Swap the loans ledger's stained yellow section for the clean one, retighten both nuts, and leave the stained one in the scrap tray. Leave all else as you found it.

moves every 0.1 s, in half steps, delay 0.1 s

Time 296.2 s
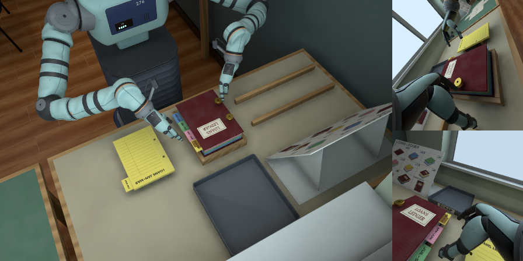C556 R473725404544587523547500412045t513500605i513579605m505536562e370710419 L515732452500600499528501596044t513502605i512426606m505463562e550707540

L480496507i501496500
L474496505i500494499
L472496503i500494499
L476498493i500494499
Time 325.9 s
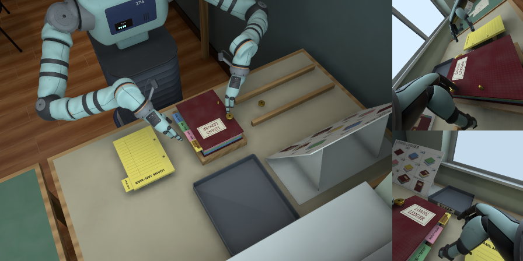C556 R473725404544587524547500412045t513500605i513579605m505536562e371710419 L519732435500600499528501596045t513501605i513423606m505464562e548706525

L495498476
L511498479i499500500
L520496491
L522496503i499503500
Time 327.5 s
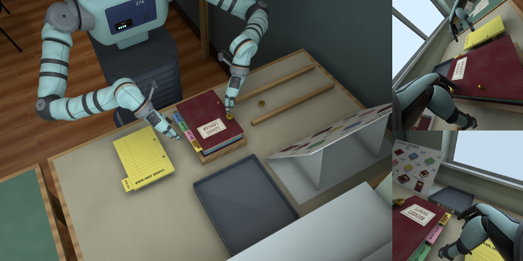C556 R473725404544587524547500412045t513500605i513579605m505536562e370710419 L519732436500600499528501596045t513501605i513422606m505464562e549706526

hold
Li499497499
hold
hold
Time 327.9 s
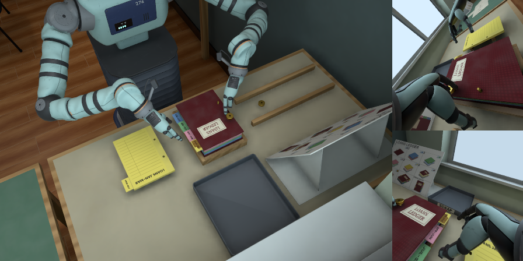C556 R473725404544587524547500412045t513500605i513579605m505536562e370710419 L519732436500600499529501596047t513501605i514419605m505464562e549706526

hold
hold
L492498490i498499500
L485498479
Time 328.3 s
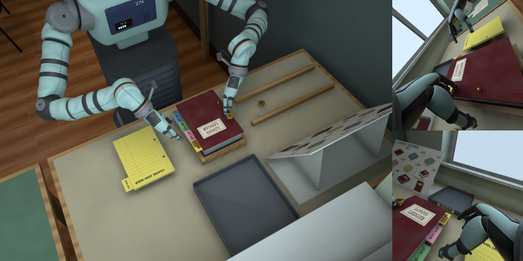C556 R473725404544587524547500412045t513500605i513579605m505536562e370710419 L519732435500600499529501596047t513501605i514419605m505464562e548706525

L488498471
L498496466i499501500
L504496466i500502500
L508496470i501502500
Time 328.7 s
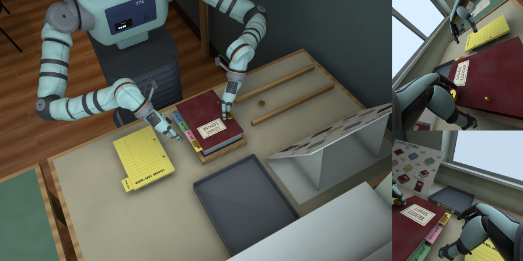C556 R473725404544587524547500412045t513500605i513579605m505536562e371710419 L518732428500600500529500596047t513501605i512419605m505464562e546706518

L507496484
L502496496
hold
hold
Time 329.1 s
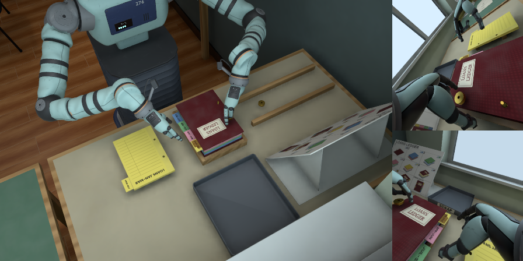C556 R473725404544587524547500412045t513500605i513579605m505536562e370710419 L519732425500600499529501596046t513501605i513420605m505464562e545706516

L498498494500520500500t499498500i500503500
L499498488500538500500t499496500i500506500
L500498492500544500500t500496500e485502473
L498496498500542500500t500497500i500506500e487502475
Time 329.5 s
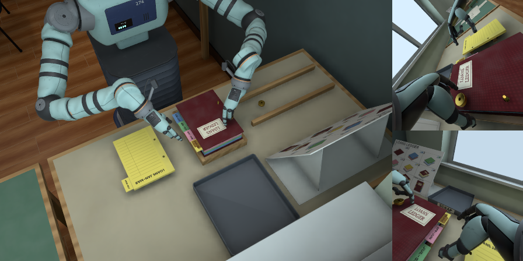C556 R473725404544587524547500412045t513500605i513579605m505536562e370710419 L519733423499600500550500586041t512498605i513425605m505464562e543706512

L498496502500526500500t500497500i500506500
Lt500497500i500506500
Lt500497500i500505500
Lt500497500i500505500
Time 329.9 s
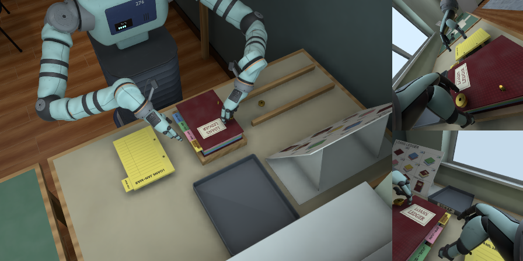C556 R473725404544587524547500412045t513500605i513579605m505536562e370710419 L519733423499600500560500580034t513495605i513432605m505464562e543705511

Lt500497500i500505500
Lt500497500i500505500
Lt500496500i500505500
Lt500496500i500505500
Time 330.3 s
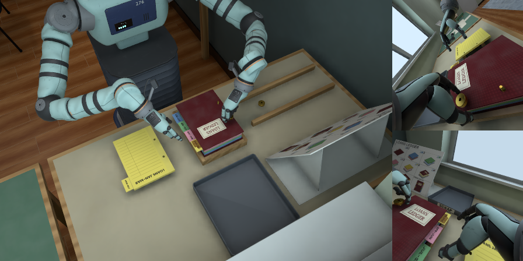C556 R473725404544587524547500412045t513500605i513579605m505536562e370710419 L519733423499600500560500580027t512491605i513438605m505464562e543705511

Lt500496500i500505500
Lt500495500i500505500
Lt500495500i500505500
Lt500495500i499500500
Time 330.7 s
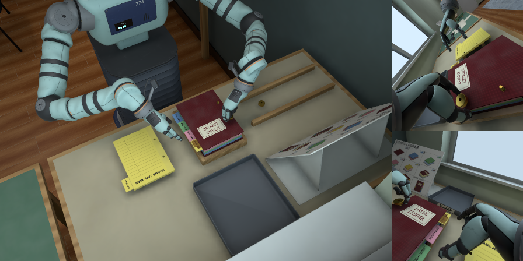C556 R473725404544587524547500412045t513500605i513579605m505536562e370710419 L519733423499600500560500580020t513486605i513442606m505464562e543705511

Lt500495500i500499500
Lt500495500
Lt500494500
Lt500495500
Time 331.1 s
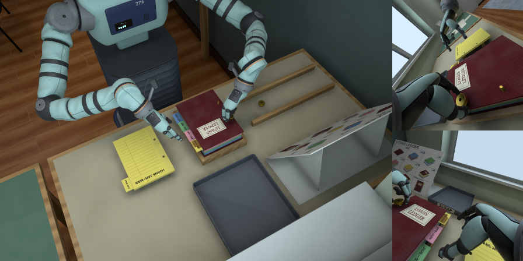C556 R473725404544587524547500412045t513500605i513579605m505536562e370710419 L519733423499600500560500580015t513480605i513441606m505464562e543705511

Lt500494500
Lt500495500
Lt500496499i500506499
L498496500500494498500t500492497i501512497m500500498
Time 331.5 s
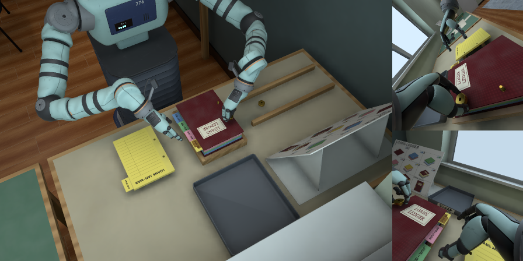C556 R473725404544587524547500412045t513500605i513579605m505536562e370710419 L519733423499600500560500580011t513477605i513441606m505464562e543705511

L498496500500464498500t501487496i502516496m500500497
L498494502500434500500t501489497i502512497
L498494504500422500500t501490497i501509498m500500497e505502514
L498494502498420500500t501489497i501510498
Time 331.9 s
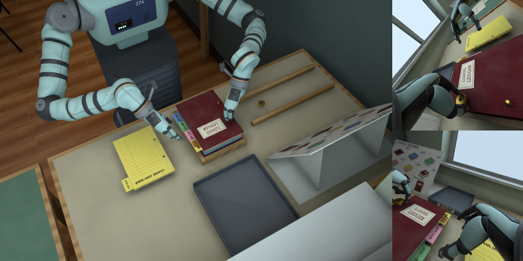C556 R473725404544587524547500412045t513500605i513579605m505536562e370710419 L519732423500600501522499598010t513477604i513444605m505464559e544705514

L498494502498420500500t501488496i501512496m500500497
L498494502500424500500t501487496i502513496
L498492500500454500500m500500497
L498488500500484498500
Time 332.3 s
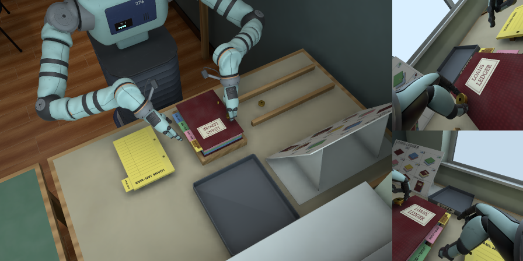C556 R473725404544587524547500412045t513500605i513579605m505536562e370710419 L519732423500600500471500596010t513476604i513444605m505464556e544705511

L498482502t501489497i501510497m500500498
L500480504t501494499i501506499m500499498
L498484502t501495499i501505499m500499499
Lm500499500
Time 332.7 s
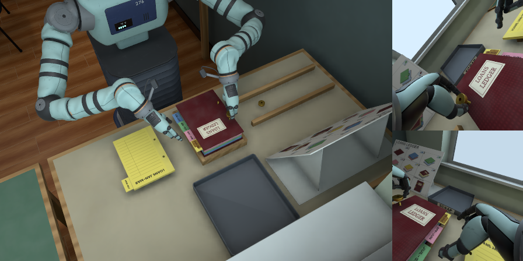C556 R473725404544587524547500412045t513500605i513579605m505536562e370710419 L519729423500600500470500595011t513477604i513443605m505463553e544703510

Lm500500501
hold
L500496504
L507492512500506500500
L517490521500512500500
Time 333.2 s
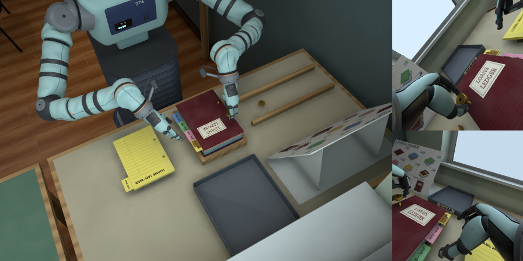C556 R473725404544587524547500412045t513500605i513579605m505536562e370710419 L520728424500600500472500596011t513477604i513443605m505463554e544703511

L532490538500526500500
L545494554500538502500
L551510557500544502500t501493498i500507498e522508575
L549530556500544500500t501492498i500508498
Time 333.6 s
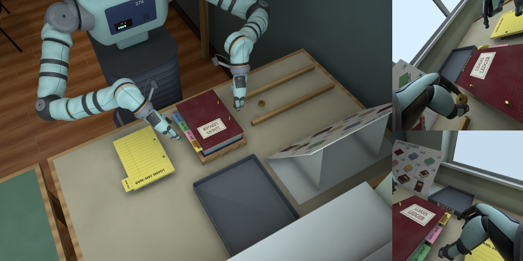C556 R473725404544587524547500412045t513500605i513579605m505536562e370710419 L529728434500600500498500600011t513477604i513443605m505463554e550702526

L545552552500538500500t501490498i501510498m500500499
L538568544500534500500t501489497i501511497
L530572537500528500500t501488497i502512497m500499499
L522568529502520500500t501487496i502513496
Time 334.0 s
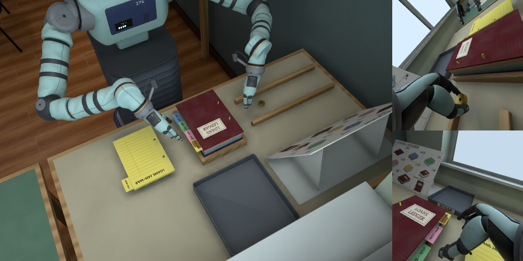C556 R473725404544587524547500412045t513500605i513579605m505536562e370710419 L538743443500600499524501597011t513476604i512444605m505463553e550708538

L513554517502512500500
L504538508
L498520502t501489497i501510497
L496508502500500498500t501494499i501506499
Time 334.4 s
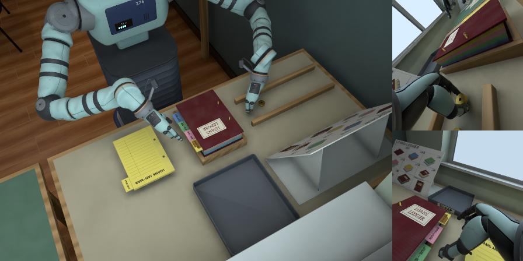C556 R473725404544587524547500412045t513500605i513579605m505536562e370710419 L539753446499600500529500596011t513476604i513444605m505462553e548712540

L498500502t501495499i501505499
Lm500501501
hold
Lm500501502
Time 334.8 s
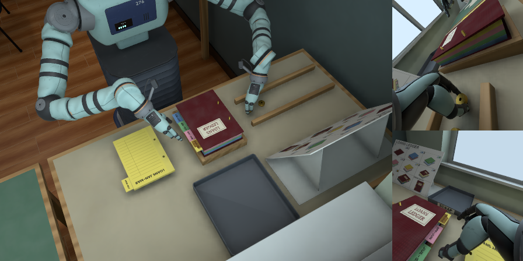C556 R473725404544587524547500412045t513500605i513579605m505536562e370710419 L539753446500600500529500596011t513477604i513443605m505463554e548712540

hold
hold
L498496500
L496496500
hold
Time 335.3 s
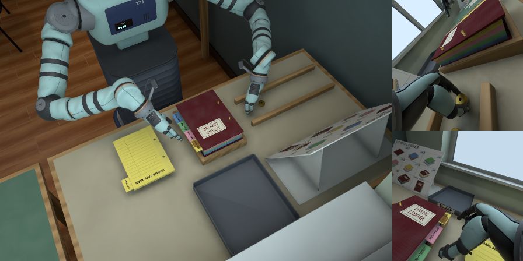C556 R473725404544587524547500412045t513500605i513579605m505536562e370710419 L539753446500600500529500596011t513477604i513443605m505463555e548712540

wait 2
Lt500497499i500503499
Lt500499500i500501500
Lt500501500i500499500
Lt500502500i500498500
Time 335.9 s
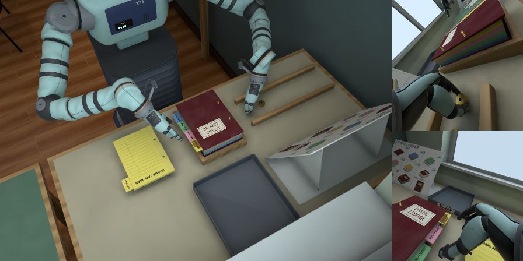C556 R473725404544587524547500412045t513500605i513579605m505536562e370710419 L539753446500600500529500596012t513478604i513442605m505463555e548712540

Lt500502500i500498500
Lt500503500i500497500
Lt500509500i500492500m500500503
Lt500514500i500487500m500500505
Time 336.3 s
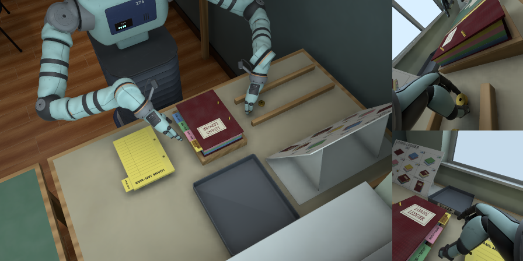C556 R473725404544587524547500412045t513500605i513579605m505536562e370710419 L539753446500600500529500596016t513481604i513439605m505463555e548712540

Lt500517500i500484500m500500505
Lt500514500i500488500m500500504
Li500493500m500500503
hold
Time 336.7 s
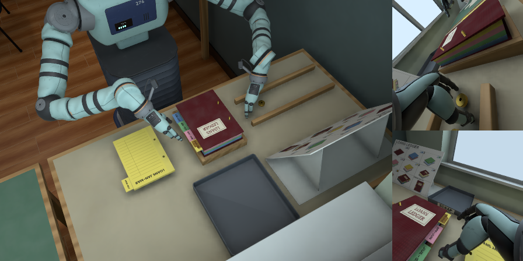C556 R473725404544587524547500412045t513500605i513579605m505536562e370710419 L539753446500600500529500596042t513498605i513423606m505463561e548712540

hold
hold
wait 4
L498492500
L498484500
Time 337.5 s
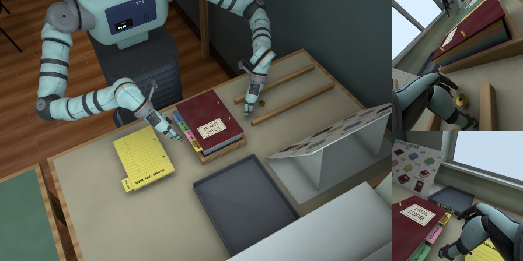C556 R473725404544587524547500412045t513500605i513579605m505536562e370710419 L539753446500600500529500596046t513501605i513421606m505463562e548712540

L498470500498498502500
L498454500498492506500
L494440498499482512500
L490434497499470520500e508482500
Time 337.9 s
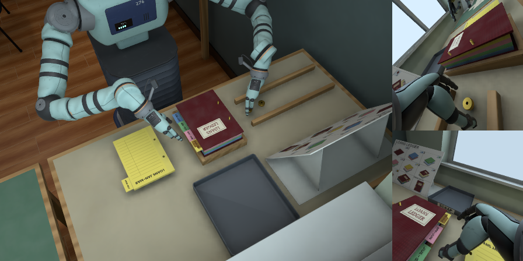C556 R473725404544587524547500412045t513500605i513579605m505536562e370710419 L539744445495600499522502598046t513501605i513421606m505463562e550708541

R500498504 L488438495497460528500
R502500508 L482442491496456530500
R507502514 L471454487496454532500
R515508525500502500500 L459472482498454532500
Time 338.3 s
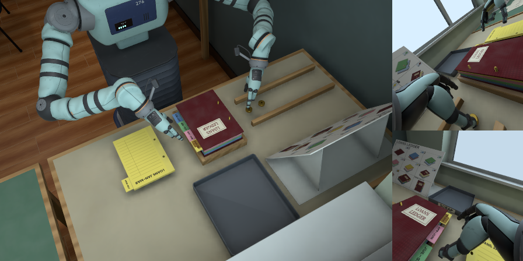C556 R474726405544587523547500412045t513500605i513579605m505536562e371710419 L534732443474596491488506599046t513501605i513421606m505463562e551705542

R522512533 L453486478498454530500
R524512535500502500500 L449494477495456528500
R520510529 L455496478495466524500
R513506521 L469496486497476516500
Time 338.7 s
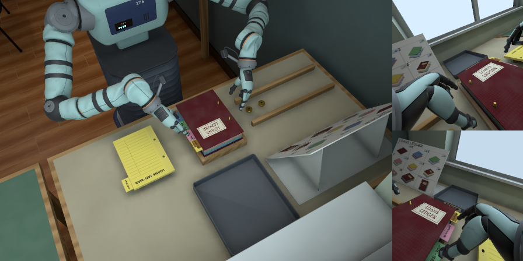C556 R479729412544587523546500411045t513500605i513579605m505536562e377714421 L523730437459589478457502590046t513501605i513421606m505463562e549709538

R505502514 L482498493499486510500
L490498499
hold
hold
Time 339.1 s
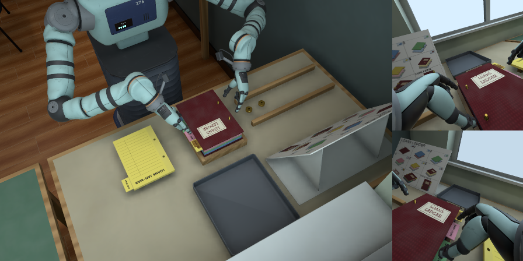C556 R480730414544587523546500411045t513500605i513579605m505536562e378714421 L521730436456586475451500587046t513501605i513421606m505463562e548711537

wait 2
R500506500 L498504502
R500514500500502500500 L498514500
R500522502 L496522500
R502526504 L496524498502502500500
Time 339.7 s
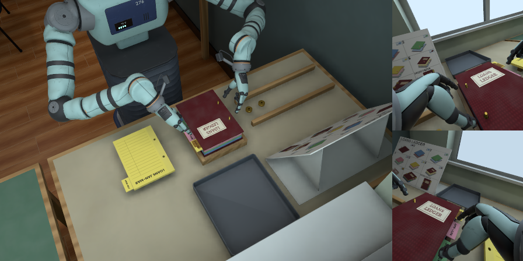C556 R480732413544587523545500411045t513500605i513579605m505536562e378716422 L521733436456586475451500587046t513501605i513421606m505463562e547712537

R504516504500500498500 L494514498
R506504504 L490504497
R508500506 L488500497
R508498508 L488498497
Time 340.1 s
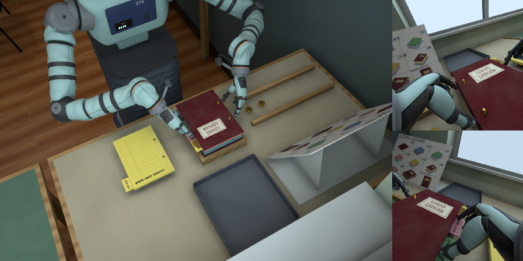C556 R482736414545586523545500411045t512499604i513579605m505536562e379718423 L520736435456587477452499588046t512501605i513421606m505463562e546714536

L490498499t501499500
R504496506 L492496498
R504490506t504500500 L492490498m500500499
R502484506t506500500 L494484498
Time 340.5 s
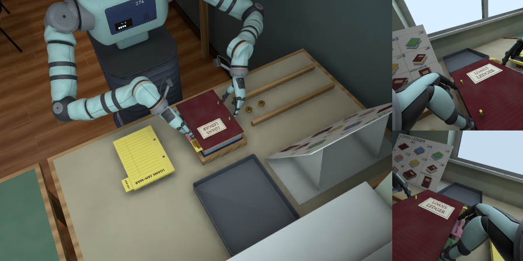C556 R482736414545587522545500411045t509500604i511579605m505536562e380718423 L519736434456587477452499588046t509500604i511420605m505463562e546714535

R502476506 L494476500498500500500i502501500e500500492
R502472504t507500500i503499500 L492470500
R502476504t508500501 L492474500
R502482506t509500501 L494482498
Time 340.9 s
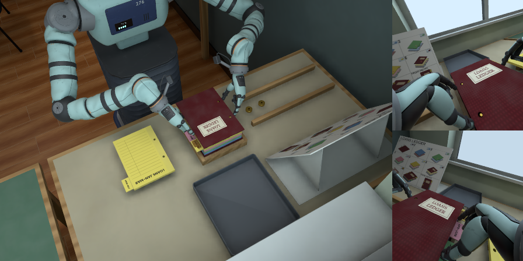C556 R483732414545587522545500411046t509499604i511579605m505536562e381716422 L519731434457587476452500588046t508500604i510420605m505463561e547712535

R502488506i503499501 L494490498
Rt509500501 Lt505499501i503502501
Rt510500500i503499501
hold
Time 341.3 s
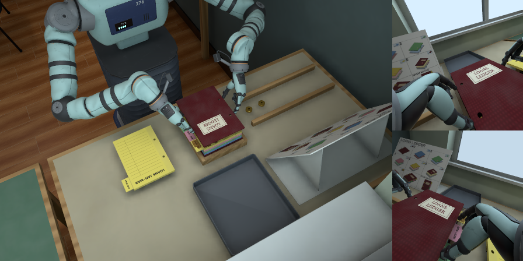C556 R482730414545587522545500411045t510499605i512579605m505536562e381715422 L519730434457587476452500588045t508500604i510420605m505463561e547712534

R504494506t507500500i502498500 L494494500
R515492511t504500500i501498500m500500499 L504490506
R527490519502500498500t503501500 L519488511500500500500
R552490529504500498500t503502500 L541488524
R572490540 L564488535500500500500
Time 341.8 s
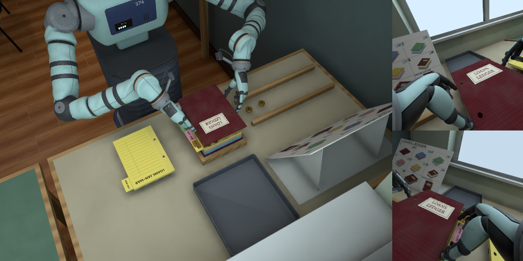C556 R487729416545586523545500411046t509499604i511579605m505536562e387715422 L523729436457587477451499587045t508500604i511421605m505463561e549709539

R587490548t504502501m500500499 L578490542
R591494551 L583494548
R591494553 L585496548e503484550
R591496553 L584498546e500488542
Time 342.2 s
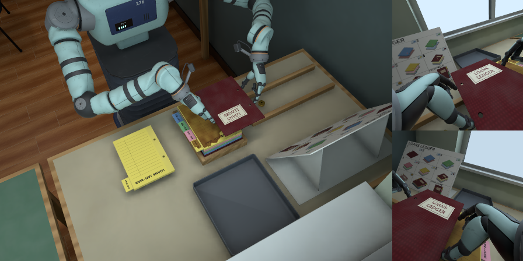C556 R505729426545586524545501411045t508500604i511579605m505536561e406713428 L541728446457587477451499587045t509500605i511421605m505463561e551703551

R589504552 L580504546e498492534
R585514550 L578516544
R581530548 L574532540
R574546544e565486549 L566546537
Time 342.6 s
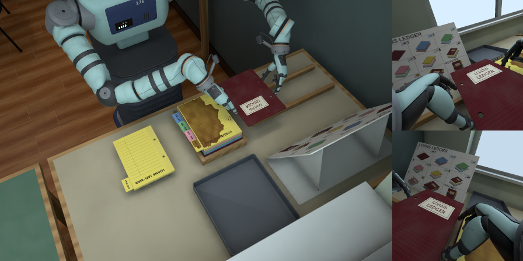C556 R524732436545586524545501411045t508500604i511579605m505536561e423710437 L561731456457587477451499587045t509500605i511421605m505463561e550703559

R562552539e556476539 L556554533
R550552534e548470534 L543556526
R531542522e535474524 L525546515
R515530513e521482515 L508534508
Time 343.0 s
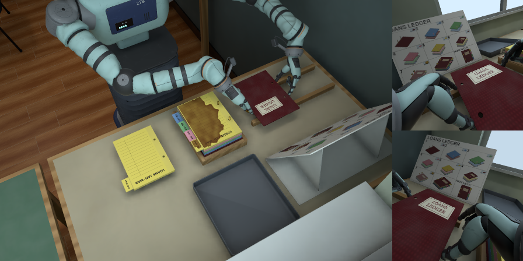C556 R537744443545586523545501411045t508500604i511579605m505536561e433705444 L573743463457587477451499587045t508500605i511421605m505463561e548708559

R504516508e512488507 L498520502
R500506504e508490504 L494508498
hold
hold
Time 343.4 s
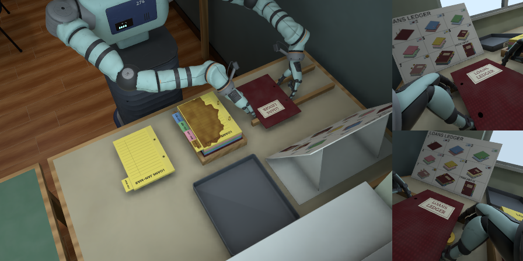C556 R538748444545586523545501411045t508500604i511579605m505536561e434703444 L574748464457587477451499587045t509500605i511421605m505463561e547710559

R498496504t504501500 L496496500t504499500i502502500
R496496502t504500500i501500500m500500501e502490496 L500494502t504500500i502501500
R490488499t504498500i501502500e499484488 L504488504t504502500i502499500m500500501
R484478495t503497500i500503500m500500502e493482482 L506478506t503503500i501497500
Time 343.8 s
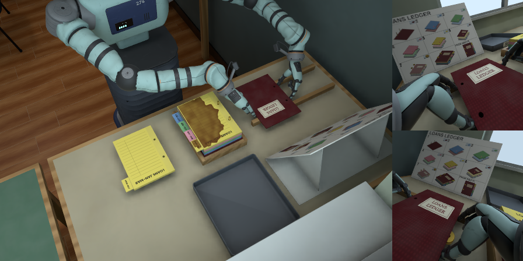C556 R538748443545586524545501411045t510500604i512579605m505536561e433702442 L575748464457587477451499587045t510500604i512421605m505463561e548710559

R484458495t502497500e493478478 L504460506
R482440493498500500500e491474474 L496444500i500498500
R469432486498500502500 L477434489498502500500t500501500
R455430478i501500500 L457432478
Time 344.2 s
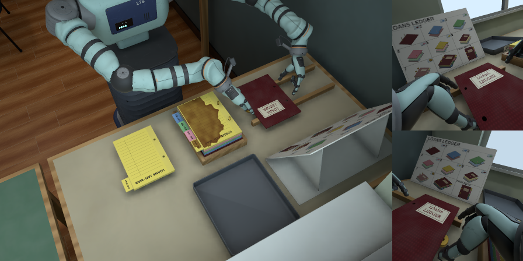C556 R534738442546586523545500411050t513497604i512582605m505536563e429696435 L575738464457587476452500587049t513503604i513418605m505463562e550704560

R436444469500500502500 L436446469502500498500
R422460460498500506500 L422458462504500494500
R414478456496500508500 L414474456506500492500
R410490455495500510500 L408488455505500488500e506504460
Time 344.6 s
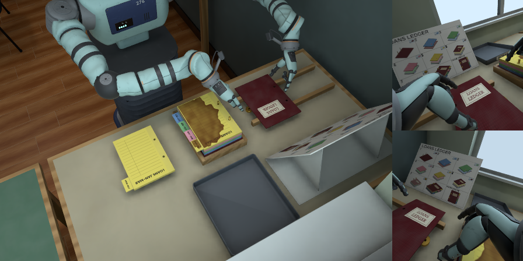C556 R520728434543588521545500410050t513497604i513582605m505536563e416694424 L561728456460589478452500588050t512504604i513418605m505463562e552698557

R410494455495500512500 L406494455505500486500e503514448
R410496455495500514500 L406494455507500486500e501512436
R408500459495500514500 L406496457507502486500e498514428
R408504465495500512500 L404500461507502486500e492518424
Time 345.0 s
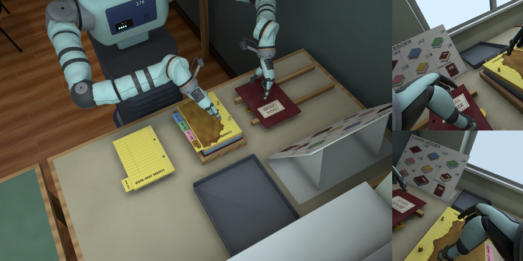C556 R500727423536592517544499410050t513497604i513582605m505536563e399692416 L541728446470594483452500587050t512504604i513418605m505463562e553701544

R414508472497500512500 L406506469507500488500
R423508480497500512500 L415506476505500490500
R441510489496500508500 L435506487506500492500
R464506494498500506500 L460502494504500494500
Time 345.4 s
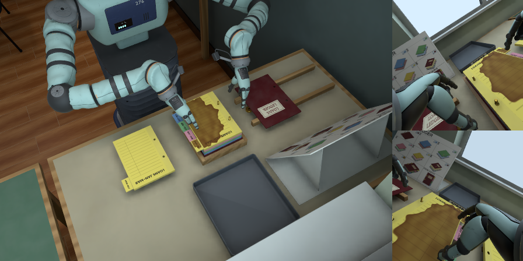C556 R482730418529595514544499410050t513497604i513582605m505536563e386691413 L522730439479597488452500588050t512504604i513418605m505463562e550704530

R482502499 L482500499
L494498500
hold
hold
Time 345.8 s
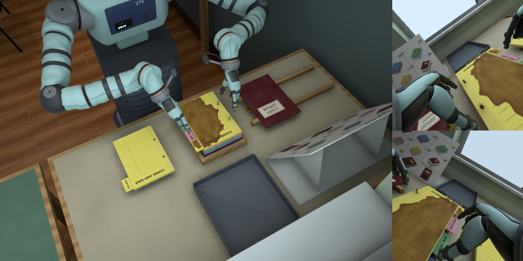C556 R479731417527595513544500410050t513497604i513582605m505536563e384691412 L518731438481598489452500588050t512504604i513418605m505463562e549705528

R500506502500498500500t500503500i500497500 L498506502t500497500i500503500
R500516502i500497501m500500499 L498516500t500498500
R500526502i500498500 L496524500t500498500
R502530504 L494526498t500499500
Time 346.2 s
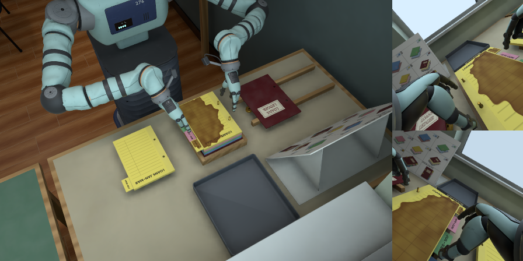C556 R479733417526596514545500411046t513499604i513580605m505536562e384693413 L518734438480597490452500588047t513502604i513421605m505463562e549707529

R504520506 L492518498
R506506506498498500500m500500501 L490506497
R508500508 L488498497
R510496507 L486496495
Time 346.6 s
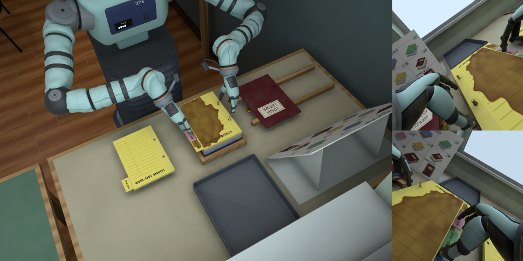C556 R481738418526596513546500411045t513500604i513579605m505536562e386695414 L517737437480597490452500588046t512501604i513421605m505463562e547709528

R508496506 L488496497
R506496506 L490496499
R504492506t503501501i502500501 L492492498498500502500
R502484506 L494486498
